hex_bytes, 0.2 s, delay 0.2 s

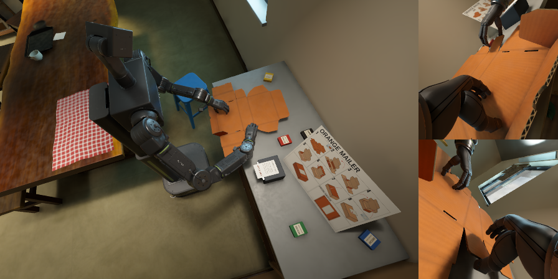R 106 1073 546, 32 84 44, 3 -47 88, 52, tips 12 6 104, 17 70 105, 3 71 105, -10 71 102, -23 73 92. L -69 1105 722, 17 98 3, -96 16 24, 50, tips 12 -8 105, 18 -70 106, 3 -71 106, -10 -71 102, -23 -73 92. Base. Camera 1119, -12 89 43, 99 14 0

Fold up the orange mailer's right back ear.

80D8AF8058BD8BC76F64E8028118078008008008008008008008008008008008007FA7FD7F46E986D80291E8008008008008008007FF8047F3800800800800800800800800800
